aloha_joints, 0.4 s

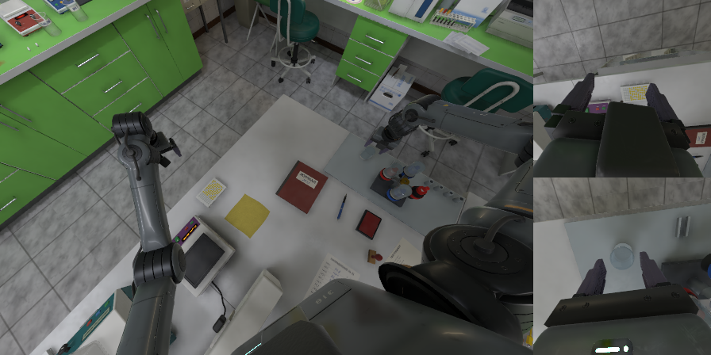R joints 47 89 -79 84 -52 -7 -30, 328 -679 97, 8 -17 -98, -90 -44 0, 60. L joints 44 -4 -15 67 0 -105 15, 663 145 228, 14 10 -98, 4 -99 -10, 94. Torso joints 468. Camera 208 -28 816, 31 -18 -93, -50 -86 0
[0.776, -0.065, -0.256, 1.176, -0.002, -1.833, 0.270, 1.00, 0.812, 1.558, -1.383, 1.471, -0.911, -0.117, -0.530, 0.64, 0.468]

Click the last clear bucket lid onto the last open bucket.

[0.776, -0.065, -0.255, 1.176, -0.002, -1.834, 0.269, 1.00, 0.849, 1.462, -1.347, 1.246, -1.082, 0.079, -0.655, 0.64, 0.468]
